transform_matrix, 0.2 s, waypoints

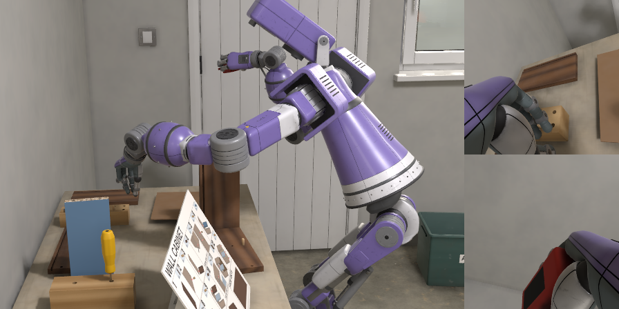R 540 -322 391, 67 -66 -34, 74 66 17, 35, tips 3 22 122, 21 69 125, 5 75 126, -14 65 122. L 546 373 129, 1 -4 -100, -86 51 -3, 15, tips 15 -32 124, 24 -61 125, 6 -62 125, -10 -40 66. Base. Camera -462 1886 791, 39 -87 -29, -91 -41 -1
right matrix: -0.110 0.736 0.668 0.540 0.360 0.656 -0.664 -0.322 -0.927 0.167 -0.337 0.391; gripper: 0.035; thumb: 0.003 0.022 0.122; index: 0.021 0.069 0.125; middle: 0.005 0.075 0.126; ring: -0.014 0.065 0.122
left matrix: -0.513 -0.858 0.009 0.546 -0.858 0.512 -0.036 0.373 0.026 -0.026 -0.999 0.129; gripper: 0.015; thumb: 0.015 -0.032 0.124; index: 0.024 -0.061 0.125; middle: 0.006 -0.062 0.125; ring: -0.010 -0.040 0.066
base: 0.000 0.000 0.000

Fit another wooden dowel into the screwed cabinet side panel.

right matrix: -0.109 0.736 0.668 0.540 0.360 0.656 -0.664 -0.322 -0.927 0.168 -0.337 0.392; gripper: 0.021; thumb: 0.011 0.070 0.100; index: 0.020 0.040 0.113; middle: 0.005 0.055 0.119; ring: -0.012 0.060 0.120
left matrix: -0.521 -0.853 0.013 0.596 -0.853 0.520 -0.036 0.364 0.024 -0.030 -0.999 0.127; ring: -0.010 -0.040 0.065
